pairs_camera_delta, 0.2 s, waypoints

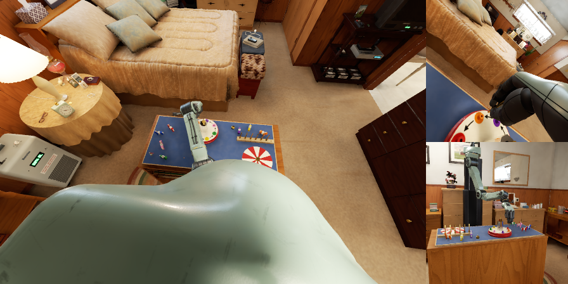R -117 -188 1014, 9 41 91, 9 -91 40, 0, tips 20 47 148, 31 67 150, 8 65 150, -13 51 68. Base. Head 21 62. Camera 1696, 0 -48 -88

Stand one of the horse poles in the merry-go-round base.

position x=+0 y=+0 z=+1 rotation rx=-0.1 ry=-0.2 rz=+0.0 grip=-1 thumb thumb_x=+0 thumb_y=+8 thumb_z=-2 index index_x=-1 index_y=-5 index_z=-2 middle middle_x=+0 middle_y=-4 middle_z=-2 ring ring_x=+0 ring_y=-1 ring_z=+0 | base forward=+0 left=+0 turn_left=+0.0 | head pan=-0.1 tilt=+0.0
